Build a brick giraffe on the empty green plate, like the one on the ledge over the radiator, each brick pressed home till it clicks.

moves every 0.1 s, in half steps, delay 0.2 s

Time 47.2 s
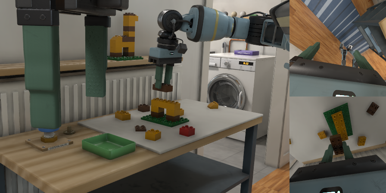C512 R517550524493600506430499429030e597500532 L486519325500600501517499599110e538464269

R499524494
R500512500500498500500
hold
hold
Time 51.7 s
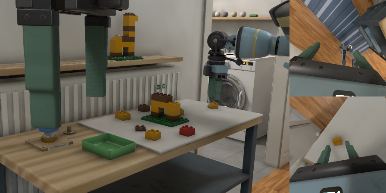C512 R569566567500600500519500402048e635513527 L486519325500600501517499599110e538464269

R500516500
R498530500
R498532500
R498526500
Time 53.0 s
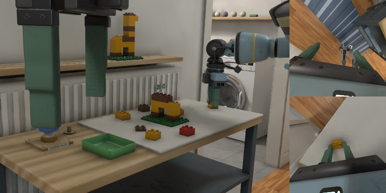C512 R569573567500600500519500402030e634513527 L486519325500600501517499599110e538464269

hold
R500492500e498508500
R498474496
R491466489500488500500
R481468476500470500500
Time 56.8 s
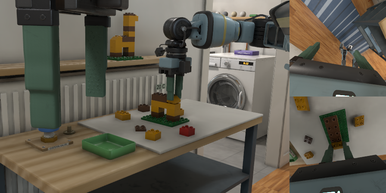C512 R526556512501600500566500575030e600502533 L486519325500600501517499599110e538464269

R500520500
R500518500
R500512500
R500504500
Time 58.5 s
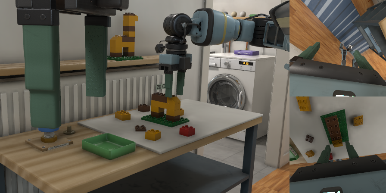C512 R526552512501600500566500575048e599502533 L486519325500600501517499599110e538464269

R463518408500492500500e434478487
R461526408500492500500
R461530408500492500500
R463534408498492500500
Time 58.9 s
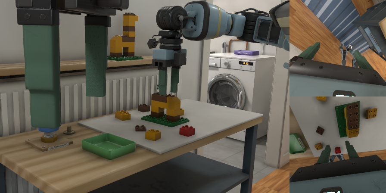C512 R519550496501600500562499578048e588497531 L486519325500600501517499599110e538464269

R466540417498492502500
R472546435500492502500e443500474
R483546458
R492540481498498500500
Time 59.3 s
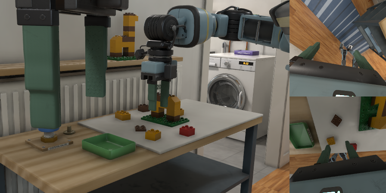C512 R511557476500600500557500582048e571497525 L486519325500600501517499599110e538464269

R498526496498498500500
R500510500
hold
R500500500
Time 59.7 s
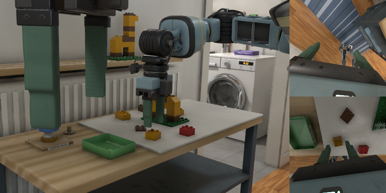C512 R509566471500600500555500583048e565498522 L486519325500600501517499599110e538464269

hold
R500508500
R502522500
R502532500
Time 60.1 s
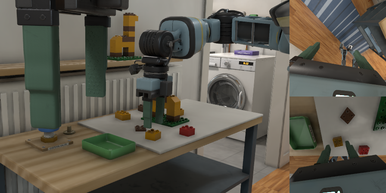C512 R509567471500600500555500584048e565499522 L486519325500600501517499599110e538464269

R500534500
R500524500
hold
R500502500
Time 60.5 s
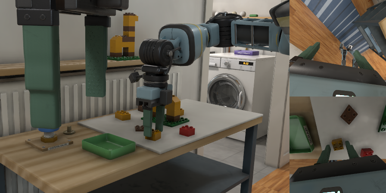C512 R509573471500600500555500584048e564501522 L486519325500600501517499599110e538464269

hold
hold
R500500500500500500460
R500500500500500500460
R500500500500500500462
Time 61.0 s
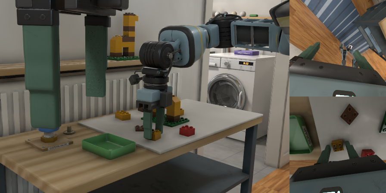C512 R509573471500600500555500584045e564502522 L486519325500600501517499599110e538464269

hold
R500490502
R501472506
R503456524500502500500
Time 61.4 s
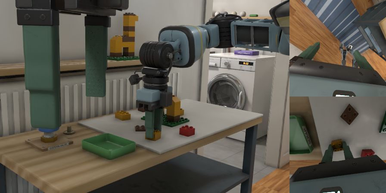C512 R509573471500600500555500584030e564502522 L486519325500600501517499599110e538464269

R506450554502504500500
R507450578500506500500
R509454592500508498500e557488524 Le500502500
R509456596502508498500e552488518
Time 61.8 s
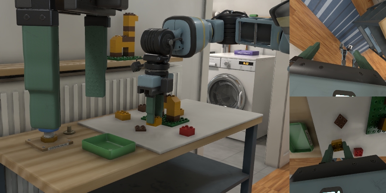C512 R510562481500600500557500582030e572499526 L486519325500600501517499599110e538464269

R509456600502508500500e552494516
R509456600502508500500e550498514
R511458599500508498500e537500510
R509462596500506498500e529500507
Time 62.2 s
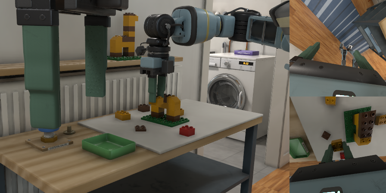C512 R512553503500600500562500578030e584497530 L486519325500600501517499599110e538465269

R508472586502506500500e525500505
R508492566502506500500e519504504
R504512536e506502501
R500518516e504506502
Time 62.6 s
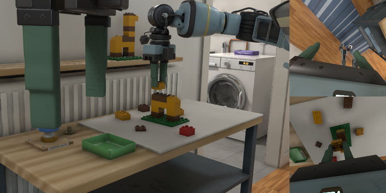C512 R514547521501600500566499575030e589498531 L486519325500600501517499599110e538464269

Re502500500
hold
hold
hold
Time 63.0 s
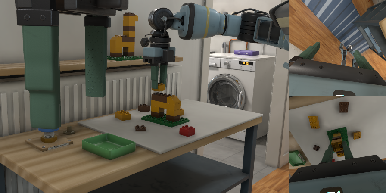C512 R514549523501600500566499575030e590498531 L486519325500600501517499599110e538464269

R500512500
R500520500
R502516500
R502508500
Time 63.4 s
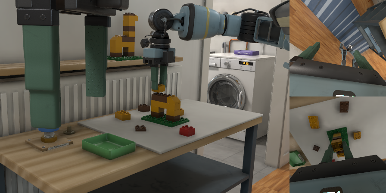C512 R514551523501600500566499575030e590498531 L486519325500600501517499599110e538464269

R502512500
R500520500500500500500
R500522500
hold
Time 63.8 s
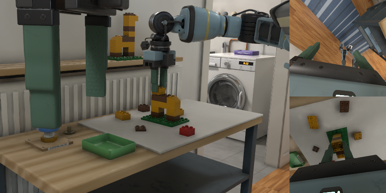C512 R514552523501600501566499575030e590499531 L486519325500600501517499599110e538464269

R502512500
R502504500
R500502500
hold
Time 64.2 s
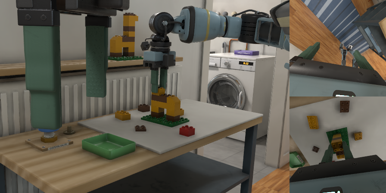C512 R514553523501600500566499575030e590499531 L486519325500600501517499599110e538464269

hold
hold
R500502500500500500518
hold
hold
